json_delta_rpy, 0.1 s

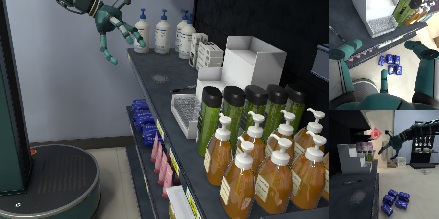R 363 -300 956, 51 -56 -65, -78 -63 -6, 109, tips 0 -66 153, 53 30 153, -53 30 153. Camera 240 -1228 1216, 24 86 -45, 97 -23 7

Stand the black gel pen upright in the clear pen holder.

{"arm": {"position": {"x": 17.7, "y": 11.5, "z": -6.8}, "rotation": {"roll": 0.1, "pitch": -1.3, "yaw": 1.0}, "grip": 0.61, "thumb": {"thumb_x": 0.0, "thumb_y": 2.6, "thumb_z": 0.0}, "index": {"index_x": -3.6, "index_y": -2.5, "index_z": 0.0}, "middle": {"middle_x": 3.6, "middle_y": -2.5, "middle_z": 0.0}}}
